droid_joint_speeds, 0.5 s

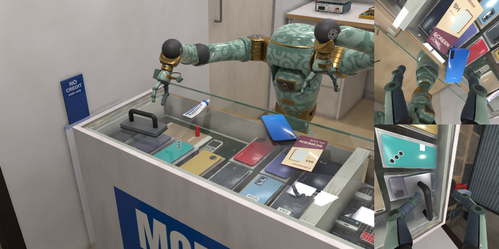R joints 100 28 -63 55 66 -80 14, 626 -188 111, 57 9 -82, 81 12 57, 44, tips 0 -28 97, 0 27 97. L joints 139 54 -103 92 -65 109 -7, 395 240 168, 0 0 -100, 69 -73 0, 83, tips 0 50 96, 0 -49 97. Torso joints 271. Camera 1450 636 652, -67 -57 -48, -63 77 -4

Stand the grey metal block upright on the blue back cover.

[-0.06, 0.13, 0.03, 0.15, -0.02, 0.06, 0.03, 0.47, 0.000, 0.000, 0.000, 0.000, 0.000, 0.000, 0.00, 0.00, 0.00, 0.00, 0.00, 0.00, 0.00, 0.00, 0.000, 0.000, 0.000, 0.000, 0.000, 0.000, 0.000]
